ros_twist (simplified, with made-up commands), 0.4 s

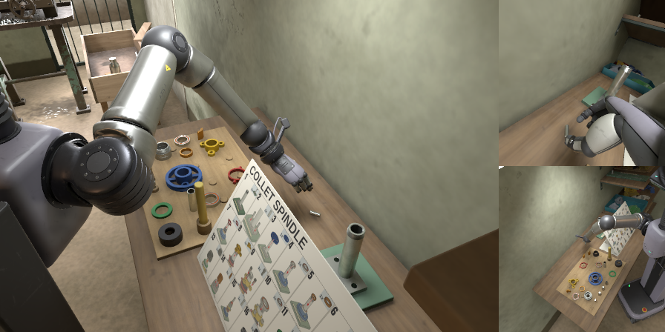R 428 -444 99, 34 -35 -87, -72 -70 0, 15, tips 12 20 104, 13 59 106, 6 37 62, -9 34 55. Base. Camera -296 -454 730, 76 17 -62, 20 -98 -1

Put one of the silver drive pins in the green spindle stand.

twist: {linear: {x: -0.049, y: 0.002, z: -0.021}, angular: {x: -0.35, y: -0.17, z: -1.04}}
gripper: {position: 0.015}
thumb: {thumb_x: 0.000, thumb_y: 0.000, thumb_z: 0.000}
index: {index_x: 0.000, index_y: 0.000, index_z: 0.000}
middle: {middle_x: 0.000, middle_y: 0.000, middle_z: 0.000}
ring: {ring_x: 0.000, ring_y: 0.000, ring_z: 0.000}
cmd_vel: {linear: {x: 0.000, y: 0.000}, angular: {z: 0.000}}
